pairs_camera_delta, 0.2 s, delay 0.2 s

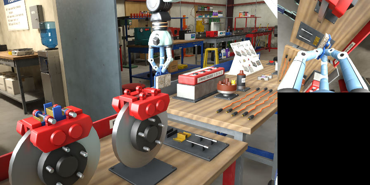R 89 -93 954, 5 97 25, -71 -14 69, 1, tips 0 -11 146, 6 5 145, -5 5 145. Base. Camera 1226, -5 -96 -26

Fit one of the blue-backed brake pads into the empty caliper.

position x=-42 y=-34 z=-83 rotation rx=-2.0 ry=-0.1 rz=+0.7 grip=+12 thumb thumb_x=+0 thumb_y=+19 thumb_z=-12 index index_x=-20 index_y=-13 index_z=-16 middle middle_x=+20 middle_y=-13 middle_z=-16 | base forward=+0 left=+0 turn_left=+0.0
